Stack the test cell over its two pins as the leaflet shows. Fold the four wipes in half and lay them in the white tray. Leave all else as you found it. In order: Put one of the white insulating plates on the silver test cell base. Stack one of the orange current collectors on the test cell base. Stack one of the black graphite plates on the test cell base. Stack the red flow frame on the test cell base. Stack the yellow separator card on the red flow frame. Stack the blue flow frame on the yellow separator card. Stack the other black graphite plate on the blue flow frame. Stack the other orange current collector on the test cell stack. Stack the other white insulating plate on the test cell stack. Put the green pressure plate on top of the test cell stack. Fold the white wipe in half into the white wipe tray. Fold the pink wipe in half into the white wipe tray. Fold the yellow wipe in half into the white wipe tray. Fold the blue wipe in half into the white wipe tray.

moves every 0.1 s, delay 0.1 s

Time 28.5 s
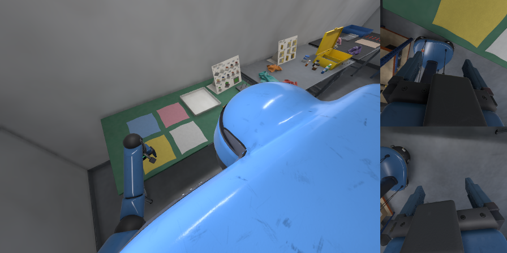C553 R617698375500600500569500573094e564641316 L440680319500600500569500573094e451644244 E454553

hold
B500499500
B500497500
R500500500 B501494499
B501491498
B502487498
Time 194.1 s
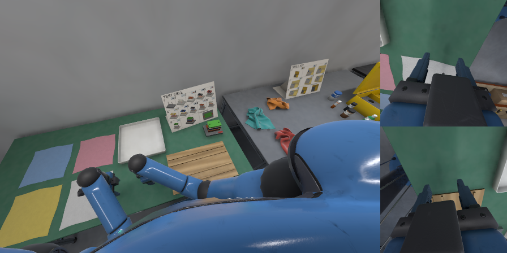C554 R447689296500600500468500595060e523649272 L404689281500600500532500405061e455654223 E483554

B505551498
B506554498
B506556499
B505557499
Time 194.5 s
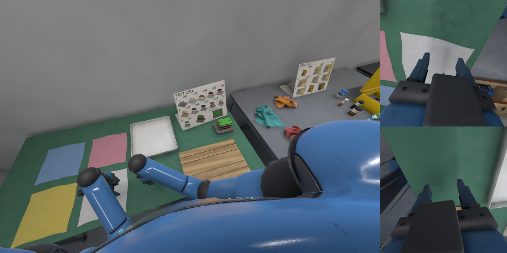C554 R447689296500600500468500595060e524649272 L404689281500600500532500405061e455654223 E483554

B505557498
B505555498
B505552499
B505547499
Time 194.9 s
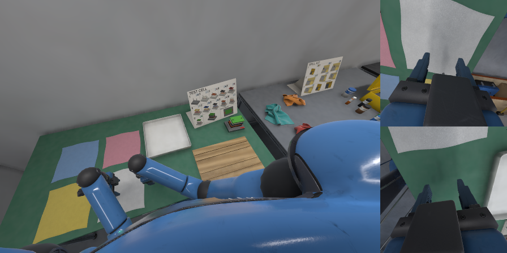C554 R448690296500600500468500595060e525649272 L404690281500600500532500405061e456654223 E483554

B504542498
B504536499
B503529499
B502522499
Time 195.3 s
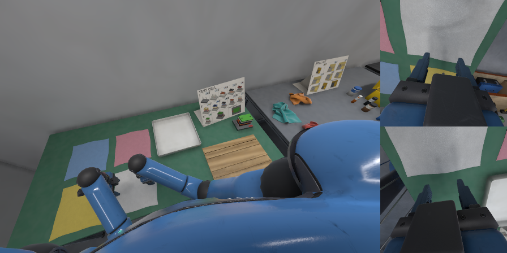C554 R448690296500600500468500595060e524649271 L404690281500600500532500405061e455654223 E483554

B501515500
B501507500
hold
hold
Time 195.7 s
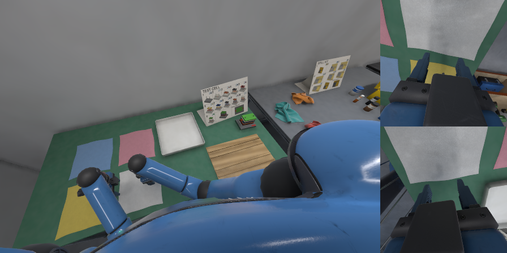C554 R448690296500600500468500595060e522649271 L404690281500600500532500405061e454654223 E483554

hold
hold
hold
hold
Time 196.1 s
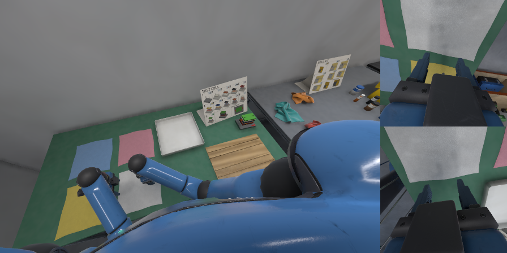C554 R447689296500600500468500595060e521649271 L404689281500600500532500405061e452654222 E483554

R500504500e500504500 L500504500e500504500
R501511500e500512500 L501511500e500512500
R501518500e500519500 L501518500e500519500
R500521500e500521500 L500521500e500521500
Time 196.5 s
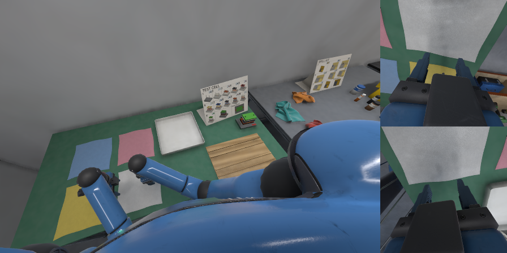C554 R448690296500600500468500595060e521648271 L404690281500600500532500405061e453653222 E483554

R499520500e500520500 L499520500e500521500
R500515500e500516500 L500515500e500517500
L500506500
hold
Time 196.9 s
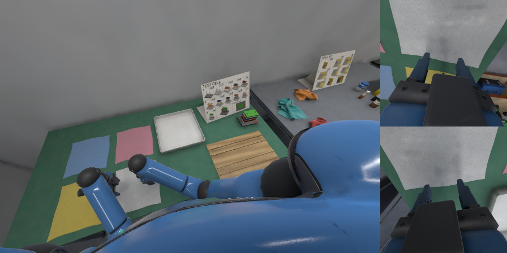C554 R448689296500600500468500595060e522648271 L404689281500600500532500405061e453654222 E483554

R500500500
hold
hold
R500501500 L500502500
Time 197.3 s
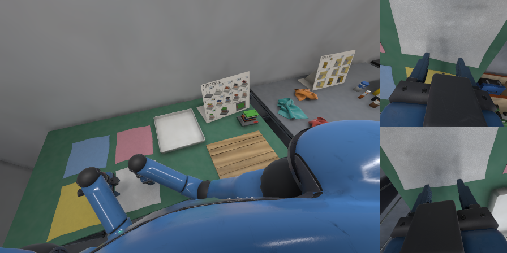C554 R447690296500600500468500595060e521649271 L404689281500600500532500405061e452654223 E483554

R500503499 L500503500
R500508498 L500508500
R500514498 L500514499
R500518498 L499518499
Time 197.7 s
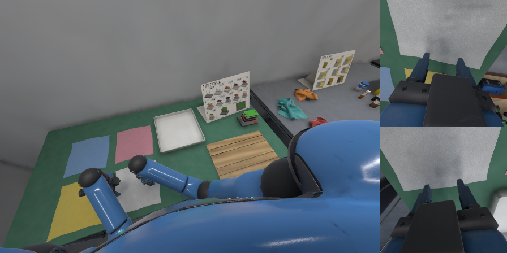C554 R447692295500600500468500595060e522649271 L404692281500600500532500405061e453654222 E483554

R500518498 L499519499
R499515498 L499516499
R499512499 L500511500
R500508499 L500508500
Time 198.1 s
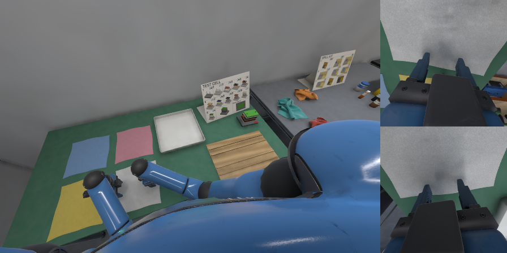C554 R447700295500600500468500595060e523649270 L403700281500600500532500405061e454654221 E483554

R500506500 L500506500
R501505500 L500504500
R500504500 L500503500
R500502500 L500503500
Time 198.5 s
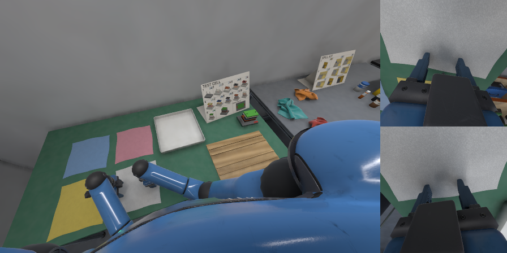C554 R447702295500600500468500595060e523650270 L403702281500600500532500405061e454654220 E483554

hold
hold
L500499500500500500497
hold
hold
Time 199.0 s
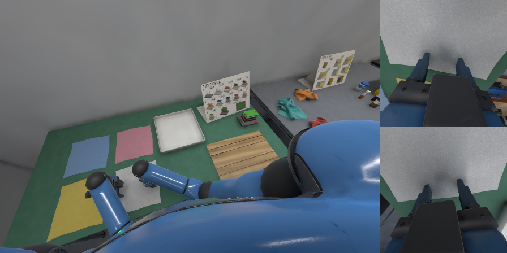C554 R447703295500600500468500595060e523650270 L403703281500600500532500405061e454654220 E483554

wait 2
R500500500
R500501500 L501501500
R500502500 L501502500500500500503
R500502500 L500502499
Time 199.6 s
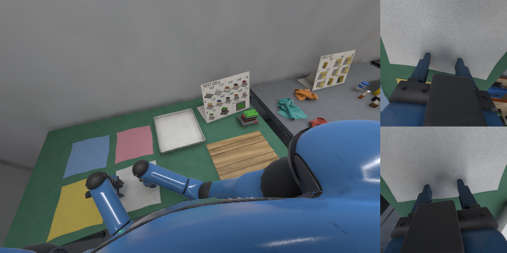C554 R447703295500600500468500595060e523650270 L403703281500600500532500405058e454654220 E483554

R500502500 L500502499
R500503500 L500503500
hold
L500503499500500500497
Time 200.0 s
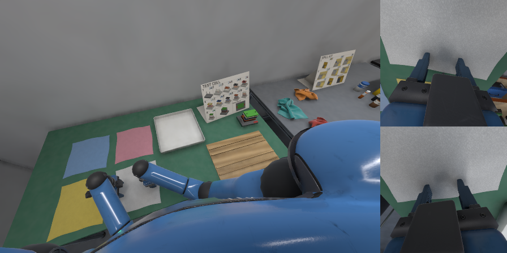C554 R447703295500600500468500595060e523650270 L403703281500600500532500405061e454654221 E483554

hold
hold
L500503499500500499496
hold
L500503500500500500503
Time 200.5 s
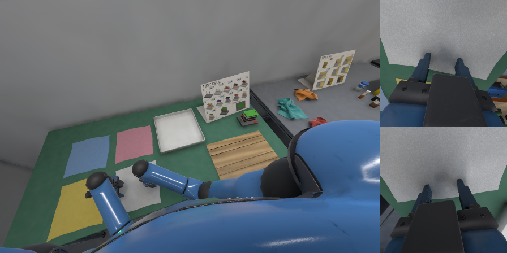C554 R447703295500600500468500595060e522650271 L403703281500600500532500405057e454654221 E483554

hold
hold
R500503500500500500490 L500503500500500500495
R500503500500500500490
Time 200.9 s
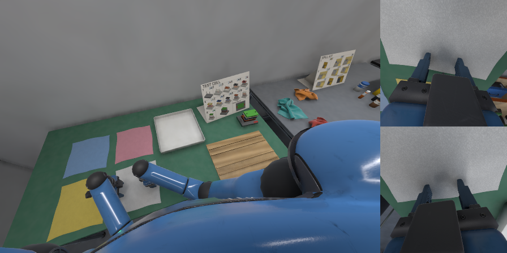C554 R447703295500600500468500595060e523650271 L403703281500600500532500405060e454654221 E483554

R500503500500500500490
hold
hold
R500503500500500500503
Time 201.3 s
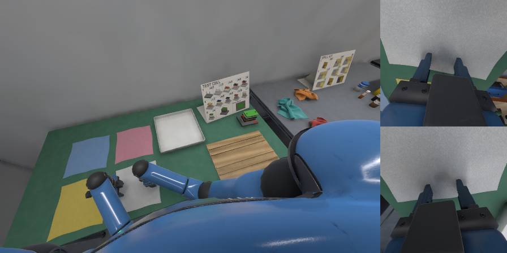C554 R447703295500600500468500595050e522650271 L403703281500600500532500405053e454654221 E483554

R500503500500500500496 L500503500500500499492
hold
hold
R500503500500500500492 L500503500500500500500
